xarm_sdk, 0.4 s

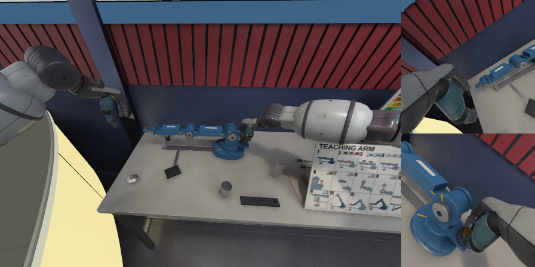R 798 -226 965, 3 0 -100, 97 26 3, 26, tips 21 35 153, 30 82 154, 6 81 154. L 658 379 1174, 0 -1 -100, -100 0 0, 59, tips 22 -18 153, 30 -97 155, 6 -97 155. Base. Head 3 39. Camera 186 4 1482, 78 4 -63, 5 -100 0
right.set_servo_cartesian([798.1, -225.7, 965.0, 178.4, 0.5, 105.0])
right.set_gripper_position(185)
right.move_thumb(21.4, 35.2, 153.4)
right.move_index(29.8, 81.7, 154.0)
right.move_middle(5.6, 81.2, 153.9)
left.set_servo_cartesian([658.5, 379.3, 1173.7, -179.8, -0.4, -89.9])
left.set_gripper_position(418)
left.move_thumb(21.9, -18.1, 153.4)
left.move_index(29.5, -96.9, 154.9)
left.move_middle(5.7, -97.3, 154.5)
base.move(0.0, 0.0, 0.0)
head.move(3.0, 39.0)

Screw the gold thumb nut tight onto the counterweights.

right.set_servo_cartesian([798.9, -225.1, 965.4, 178.3, -0.4, 92.6])
right.set_gripper_position(57)
right.move_thumb(21.7, 44.7, 150.9)
right.move_index(29.8, 77.4, 153.0)
right.move_middle(5.6, 78.9, 153.6)
left.set_servo_cartesian([658.7, 379.6, 1173.5, -179.8, -0.3, -89.9])
left.move_thumb(21.9, -17.6, 153.4)
left.move_middle(5.8, -96.5, 154.5)
base.move(0.1, -0.1, 0.0)
